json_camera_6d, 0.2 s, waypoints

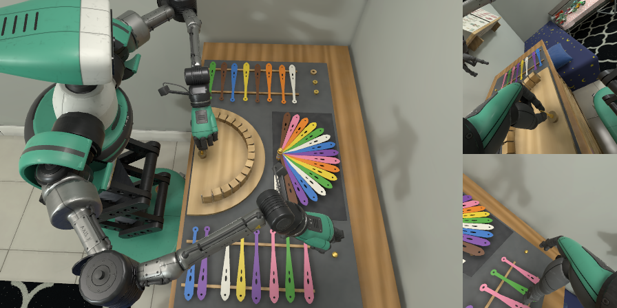R 186 197 799, 0 53 85, 100 1 0, 96, tips 15 -12 123, 23 106 124, 6 106 125, -10 40 66, -21 39 60. L -96 -28 1057, 2 56 83, -13 -82 56, 0, tips 15 -39 125, 16 -55 126, 6 -44 71, -10 -40 63, -21 -40 57. Base. Camera 1768, -1 -53 -85
{"right": {"position": [0.186, 0.197, 0.799], "rotation": [0.012, -0.850, 0.527, 1.000, 0.011, -0.005], "gripper": 0.096, "thumb": [0.015, -0.012, 0.123], "index": [0.023, 0.106, 0.124], "middle": [0.006, 0.106, 0.125], "ring": [-0.010, 0.040, 0.066], "little": [-0.021, 0.039, 0.060]}, "left": {"position": [-0.096, -0.028, 1.057], "rotation": [-0.991, 0.117, -0.061, -0.131, -0.817, 0.561], "gripper": 0.000, "thumb": [0.015, -0.039, 0.125], "index": [0.016, -0.055, 0.126], "middle": [0.006, -0.044, 0.071], "ring": [-0.010, -0.040, 0.063], "little": [-0.021, -0.040, 0.057]}, "base": [0.000, 0.000, 0.000]}

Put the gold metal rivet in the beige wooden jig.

{"right": {"position": [0.186, 0.197, 0.799], "rotation": [0.012, -0.850, 0.527, 1.000, 0.011, -0.005], "gripper": 0.096, "thumb": [0.015, -0.012, 0.123], "index": [0.023, 0.106, 0.124], "middle": [0.006, 0.106, 0.125], "ring": [-0.010, 0.040, 0.066], "little": [-0.021, 0.039, 0.060]}, "left": {"position": [-0.097, -0.026, 1.059], "rotation": [-0.991, 0.117, -0.061, -0.131, -0.817, 0.561], "gripper": 0.000, "thumb": [0.016, -0.045, 0.123], "index": [0.017, -0.050, 0.124], "middle": [0.006, -0.044, 0.072], "ring": [-0.010, -0.040, 0.063], "little": [-0.021, -0.039, 0.057]}, "base": [0.000, 0.000, 0.000]}
